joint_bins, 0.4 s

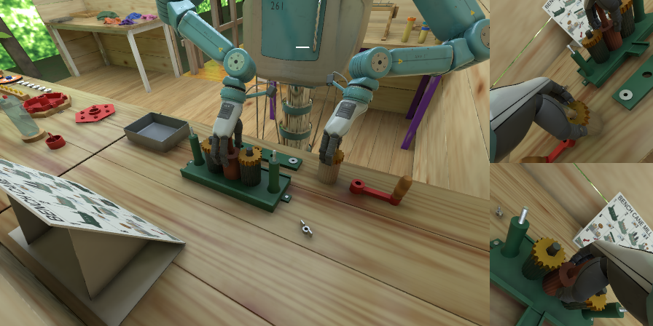R joints 80 8 -113 84 37 -64 100, 504 3 93, 0 0 -100, 100 1 0, 49, tips 15 14 125, 21 80 126, 4 78 126. L joints 8 49 -36 125 15 -67 47, 382 232 89, 0 0 -100, -99 11 0, 47, tips 15 -14 125, 21 -76 125, 4 -76 126. Torso joints 396. Base. Camera 905 312 484, -64 -42 -64, -51 86 -7

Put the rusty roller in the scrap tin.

131 130 130 133 130 125 127 82 130 149 120 127 113 124 129 119 125 127 128 128 127 127 129 128 87 126 150 136 128 114 133 128 120 130 128 128 128 128
